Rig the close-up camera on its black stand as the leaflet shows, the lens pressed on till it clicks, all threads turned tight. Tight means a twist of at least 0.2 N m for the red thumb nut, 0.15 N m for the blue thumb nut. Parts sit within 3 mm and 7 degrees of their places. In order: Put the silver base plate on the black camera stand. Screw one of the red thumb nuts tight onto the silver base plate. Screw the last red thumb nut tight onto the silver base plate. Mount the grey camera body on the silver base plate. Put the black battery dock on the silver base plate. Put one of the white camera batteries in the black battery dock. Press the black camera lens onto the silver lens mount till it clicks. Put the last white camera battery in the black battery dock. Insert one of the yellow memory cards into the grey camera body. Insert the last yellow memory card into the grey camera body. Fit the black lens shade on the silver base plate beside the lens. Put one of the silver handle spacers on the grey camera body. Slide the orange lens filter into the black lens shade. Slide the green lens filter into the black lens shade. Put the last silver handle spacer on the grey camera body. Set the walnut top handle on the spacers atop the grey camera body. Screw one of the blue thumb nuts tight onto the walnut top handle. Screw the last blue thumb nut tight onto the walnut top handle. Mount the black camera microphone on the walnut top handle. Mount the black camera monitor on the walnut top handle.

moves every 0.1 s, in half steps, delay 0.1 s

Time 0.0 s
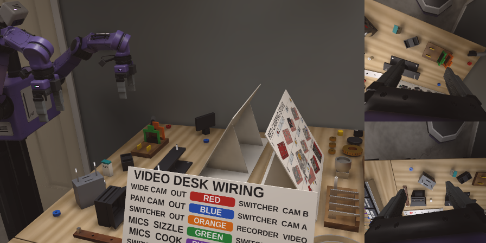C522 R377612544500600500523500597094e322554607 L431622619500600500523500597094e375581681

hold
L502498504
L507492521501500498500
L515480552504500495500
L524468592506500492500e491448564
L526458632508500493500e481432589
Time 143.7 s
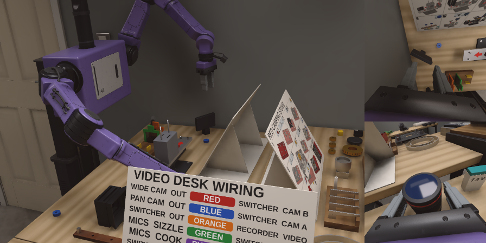C522 R516685477573538443439500421084e414608503 L517635662500600500436500423039e459526691

R498500499500500500460
R500500500500500500490
R500496500500500500490
R500474500500500500490
R500446500
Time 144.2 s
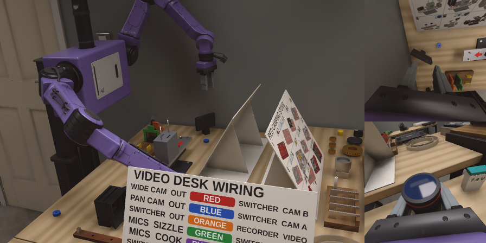C522 R516685477573538444439500421060e414607502 L517635662500600500436500423039e459526691

R500408500
R500382500
R502364501
R502358501
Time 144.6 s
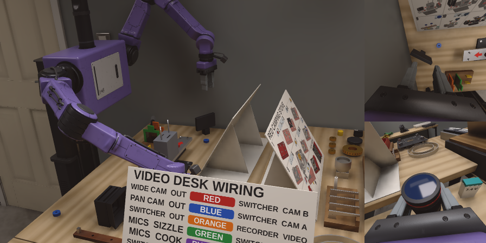C522 R516673477573538443439500421060e411600499 L517635662500600500436500423039e459526691

R502356501
R500358503
R499360512502496501500
R496366528505490506500
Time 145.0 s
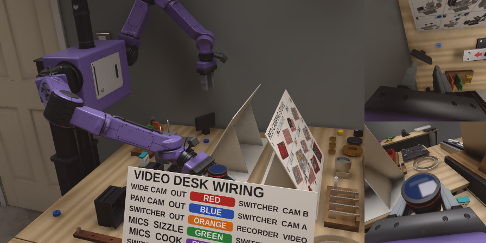C522 R516650477573538444439500421060e404588495 L517635662500600500436500423039e459526691

R489386560511478516500
R480410594515464527500e451448492
R474446624519452535500
R469474641519446540500
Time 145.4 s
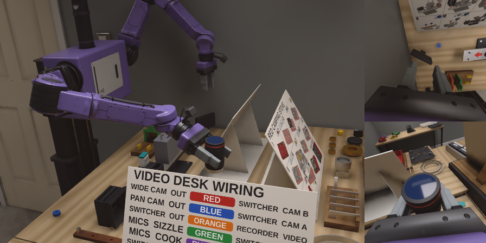C522 R515631485575546453447500415060e396578493 L517635662500600500436500423039e459526691

R466494648518444545500
R463502651514442547500
R460506652510442549500
R459506650506440551500
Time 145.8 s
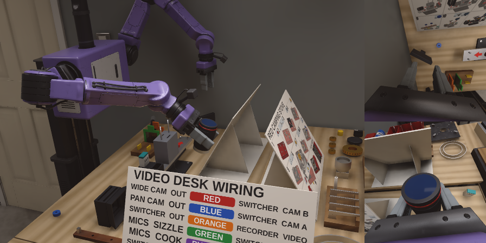C522 R509629511570570485479500402060e393570494 L517635662500600500436500423039e459526691

R456506648502442550500
R454504647499442550500
R453502646495442549500
R452502643491442551500
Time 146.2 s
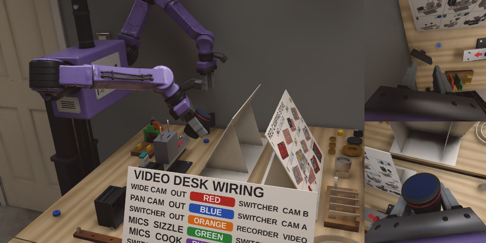C522 R503630532552585503507499400060e399565497 L517635662500600500436500423039e459526690

R453502641488442549500
R453502638483442548500
R453502638480442545500
R453500636474442543500
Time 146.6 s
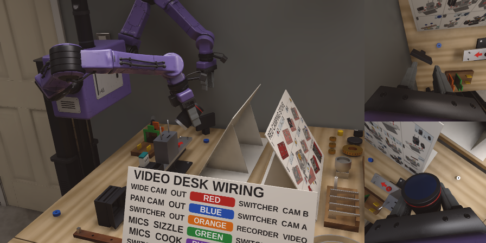C522 R495631555524597510539500408060e413558507 L517635662500600500436500423039e459526690

R452498633471442541500
R455498630469442537500
R456500628466444534500
R459504625464444530500
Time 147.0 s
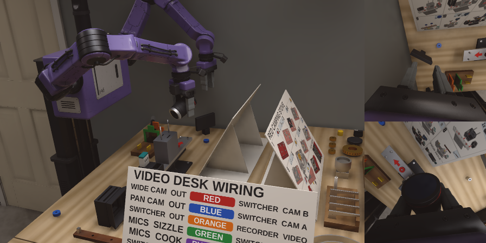C522 R487631580496600495571500429060e431552531 L517635662500600500436500423039e459526690

R462524617464448527500
R467548604466452521500
R474582579473464515500
R485608552483476509500
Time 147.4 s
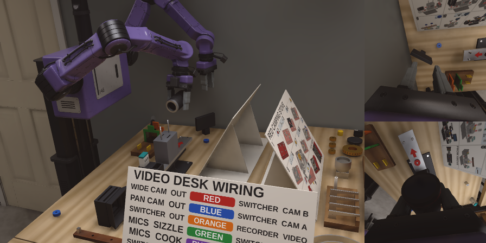C522 R481636599485595472589500453060e441554557 L517635662500600500436500423039e459526690

R492626524492488504500
R497630508e536586523
R499624502e530588503
R498610499501500498500e526590492
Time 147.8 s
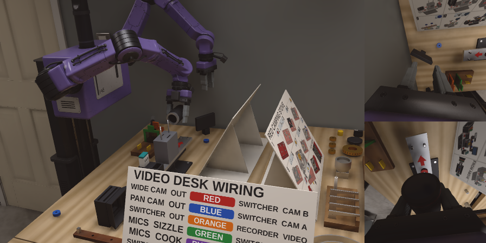C522 R480653604484592465592501461060e445563563 L517635662500600500436500423039e459526691

R498586493e518574484
R496562489e512556481
R497534488e507532485
R496516492e502512491
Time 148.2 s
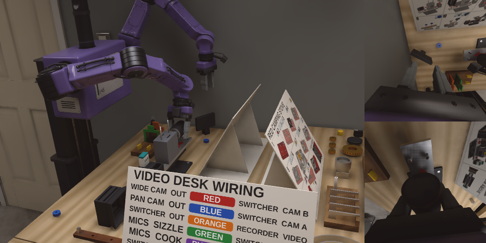C522 R480669604485592465592500461060e449576562 L517635662500600500436500423039e459526691

hold
hold
hold
hold
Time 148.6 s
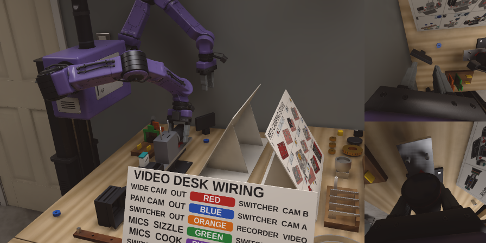C522 R479672603485593465592500461060e449578560 L517635662500600500436500423039e459526691

R498496493499500502500
R495494486497500500500
R494494482
R492496481
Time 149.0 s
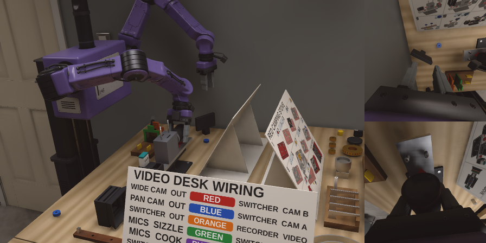C522 R479671601485592464592500461060e449578560 L517635662500600500436500423039e459526691

R492498484
R494498485
hold
hold
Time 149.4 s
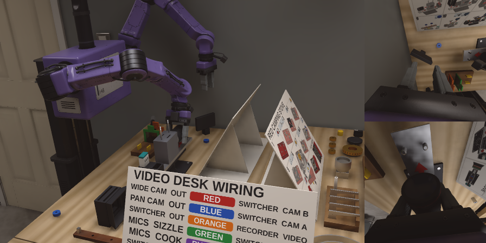C522 R478671599485592464592500461060e449577558 L517635662500600500436500423039e459526691

hold
hold
hold
R498498499
R498498496
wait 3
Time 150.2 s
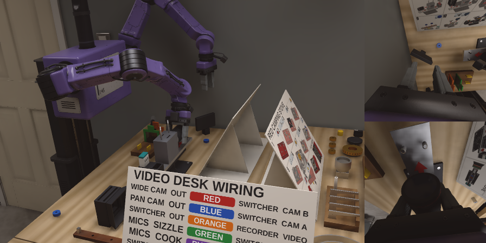C522 R477671598485592464592500461060e449576557 L517635662500600500436500423039e459526691

hold
R496498492
R494498488499500502500
R492498481
R492498478
R490498477
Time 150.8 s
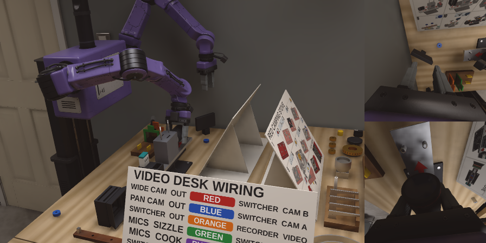C522 R477671598485592464592500461060e448576556 L517635663500600500436500423039e459526691

R488500476
hold
hold
R491504475
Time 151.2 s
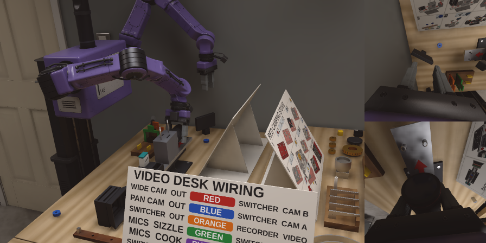C522 R477670598485592465592500461060e448575555 L518635663500600500436500423039e459526691

L496496489
hold
hold
hold
R490504477 L496496492
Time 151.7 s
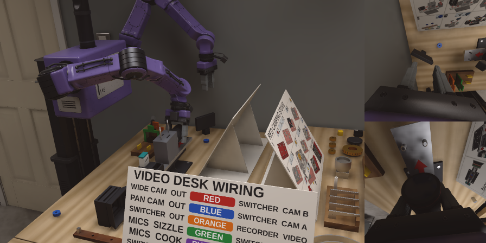C522 R477670598485592465592500461060e448575555 L518635663500600499436500423039e459526690

R490504480
R494504485
R496504492
R498504499
R502504504
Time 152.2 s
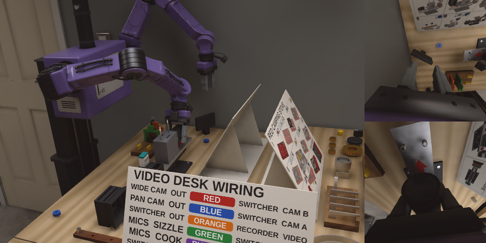C522 R477670598485592464592500461060e448576556 L517635662500600500436500423039e459526690

R502502507
R502500507
R502498507 L498500503
hold
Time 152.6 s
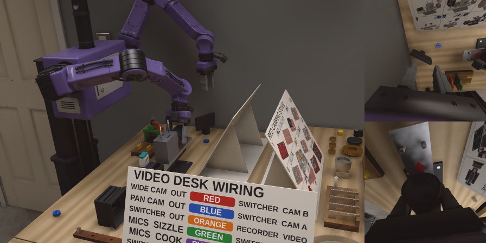C522 R478671598484592464592500460060e449577558 L517635662500600500436500424039e459526690

hold
hold
L502500501
R502500507502498501516
hold
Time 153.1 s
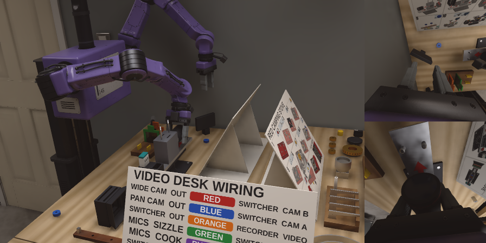C522 R478671598484592464592500460060e449577558 L517635662500600500436500423039e459526691

R499502504500500500500 L500500500
hold
R498498499
R502482504
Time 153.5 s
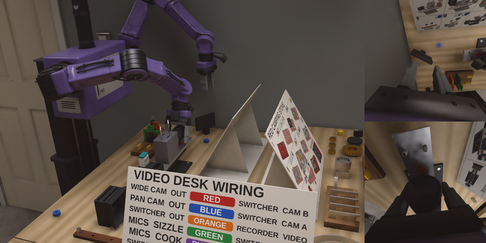C522 R478671599484592464592500460076e449577558 L517635662500600500436500423039e459526691

R506464512
R508446519
R509438525
R509432525
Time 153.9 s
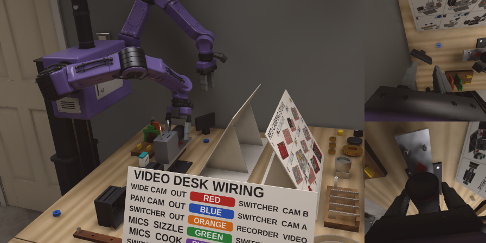C522 R479665601484592464592500460076e448573559 L517635662500600500436500423039e459526691

R508428522
R506408515
R504390505
R504374488500496500500
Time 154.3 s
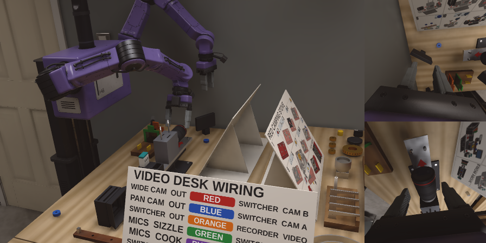C522 R480654604485592464592500460076e447568561 L517635662500600500436500423039e459526691

R503376467499492502486
R510398432496484502500
R513426399496476502500
R517458374495472504500
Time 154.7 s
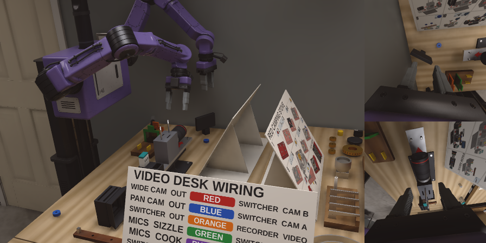C522 R481633598487592463594500466062e440554554 L517635662500600500436500423039e459526691

R520480361495468504500 L501500498
R519494358493468502500
R519500355494466501500
R518500357493466499500
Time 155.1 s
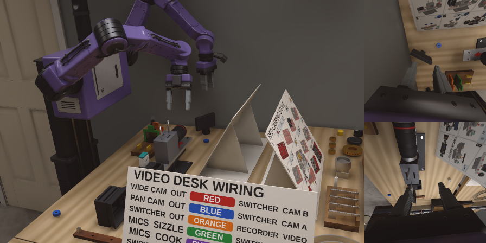C522 R484629576493591458599500483062e433549540 L517635662500600500436500423039e459526691

R519500358493466499500
R519498358493466499500
R519500358494466501500
R519500358494468501500
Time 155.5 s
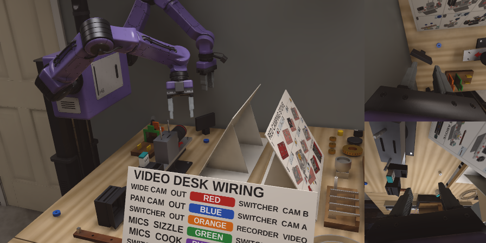C522 R487629552501589455600500503062e425547527 L517635662500600500436500423039e459526691

R521500359493468499500
R520500361493468499500
R520498361494466498500
R520498361494466498500
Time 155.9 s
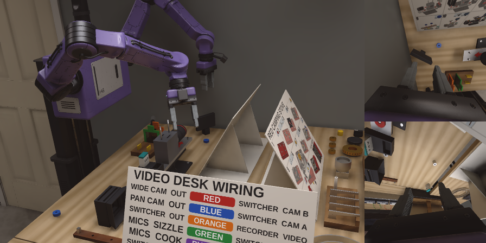C522 R490629529510588453598500522062e416548517 L517635662500600500436500423039e459526691

R521498359494466498500
R521498359492468497500
R521498359492468497500
R518500362495468496500
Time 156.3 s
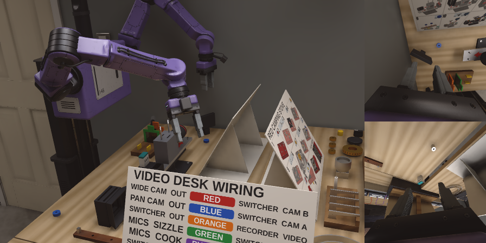C522 R493629508519586453592500538062e409550510 L517635662500600500436500423039e459526691

R520498361495466496500
R518500362495466496500
R521498362494466495500
R521502362494468495500
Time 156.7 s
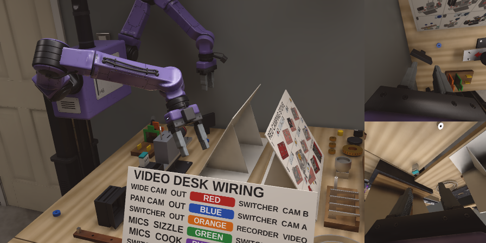C522 R496629486529585456583500555062e401556502 L517635662500600500436500423039e459526691

R522510365495468496500
R520532374495470496500
R516558388495472496500
R513590419498480496500
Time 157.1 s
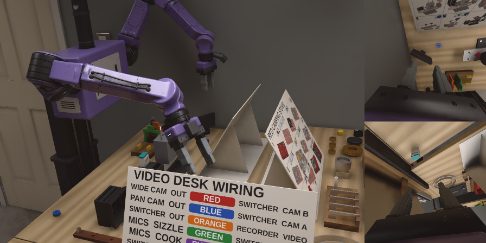C522 R499630463538583460572500570062e398563498 L517635662500600500436500423039e459526691

R508616448498488496500
R504632475
R501636493
R502628501
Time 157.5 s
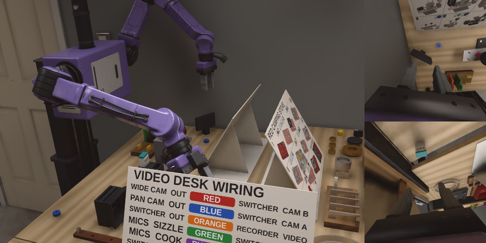C522 R501647451543582463565500576062e401574496 L517635662500600500436500423039e459526691

R502614504
R502594504
R501572506
R502544504
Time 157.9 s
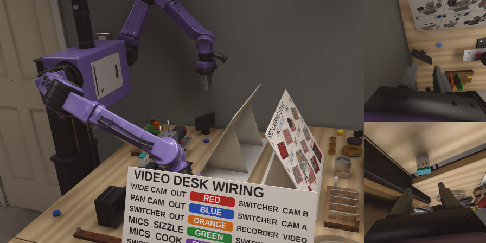C522 R501668451543582463565501576062e407584496 L517635662500600500436500423039e459526691

R500520503
hold
hold
hold
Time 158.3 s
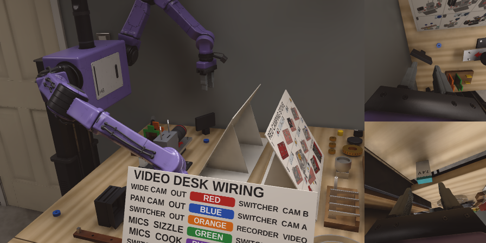C522 R501672452544582463565500576062e408585497 L517635662500600500436500423039e459526691

hold
R500518503
R502534504502498501500
R501550506
R500550503
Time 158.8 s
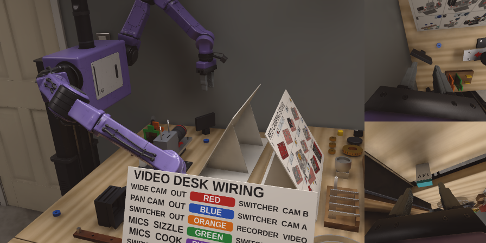C522 R501677452544582463564500577062e410588497 L517635662500600500436500423039e459526691

R499544502
R500530500
R500516500
hold
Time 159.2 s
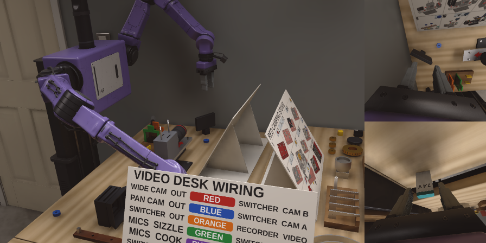C522 R501683452543582464564500577062e411591498 L517635662500600500436500423039e459526691

hold
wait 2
R500500500500500500460
R500500500500500500460
R500500500500500500460
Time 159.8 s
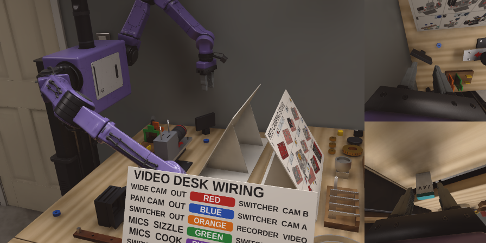C522 R501683452544582464564500577038e412592498 L517635662500600500436500423039e459526691

R500500500500500500490
R500496500500500500490
R500476500500500500490
R499452504500504500500
R488438526500524500500
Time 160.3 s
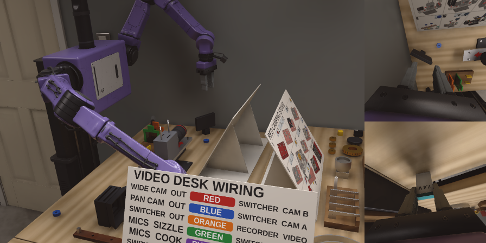C522 R501680452544582464564500577038e411590498 L517635662500600500436500423039e459526691

R472440549500550500500
R462450569500572500500
R455458577498582499500
R455464581499586502500
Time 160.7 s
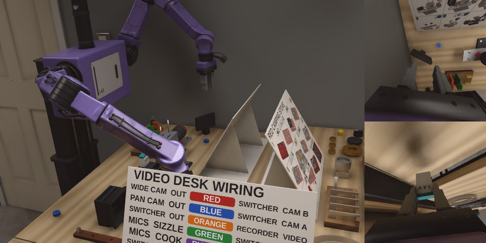C522 R496671462530582452586499552038e411578499 L517635662500600500436500423039e459526691

R452468584499586502500
R451470586499588502500
R450472590499588502500
R450470590499588502500
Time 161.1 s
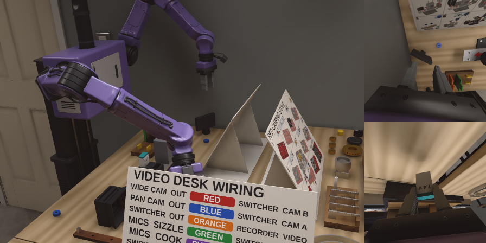C522 R489667474507582443599499511038e416573503 L517635662500600500436500423039e459526691

R452470594500586503500
R452470594502586501500
R452470597502586501500
R451470599500588500500
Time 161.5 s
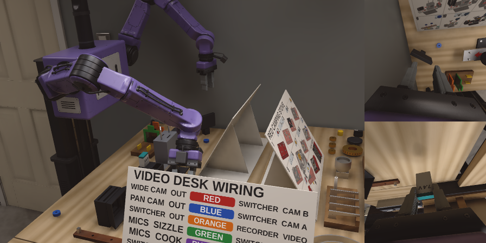C522 R480661491476582448590499457038e424569511 L517635662500600500436500423039e459526691

R453470600499588502500
R454470601500588503500
R456470602502586501500
R457470604502586501500
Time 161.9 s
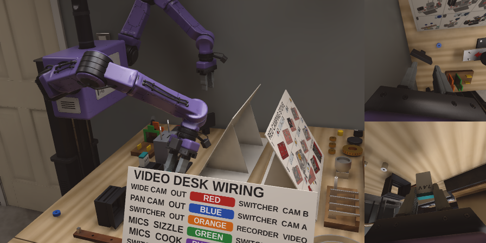C522 R473656507454582466559499419038e427568514 L517635662500600500436500423039e459526691

R457470604502588501500
R460468603502588501500
R460468603502588501500
R463470603502586501500
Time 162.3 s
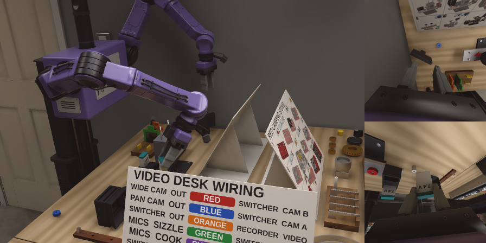C522 R467652522445582488520499402038e426568513 L517635662500600500436500423039e459526691

R465472600502584501500e459522455
R471484589502576501500
R475498574502564501500
R485520549502542501500
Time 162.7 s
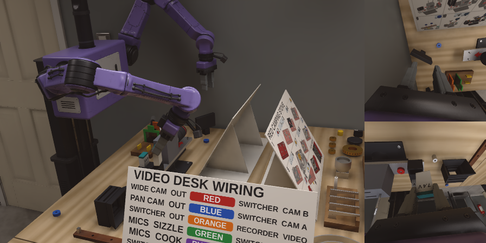C522 R462648538445583514474499403038e419570506 L517635662500600500436500423039e459526691

R493534525
R498530509
hold
hold
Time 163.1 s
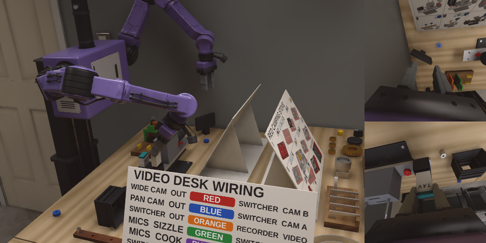C522 R461652543447582522462500408038e417575503 L517635662500600500436500423039e459526691

hold
hold
R499508502
R499516504
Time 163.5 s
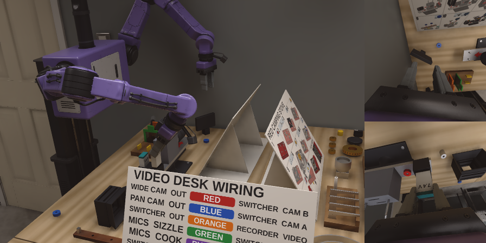C522 R461653543447582522462500408038e417575503 L517635662500600500436500423039e459526691

R499522504
R498520503
hold
hold
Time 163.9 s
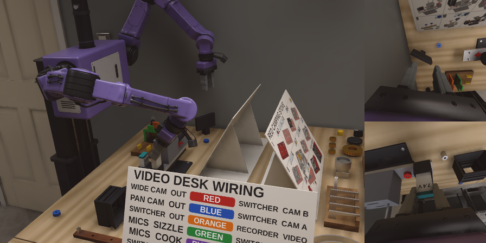C522 R461656543447582522462500408038e418576503 L517635662500600500436500423039e459526691

hold
R500500500
hold
R500500500502498501500
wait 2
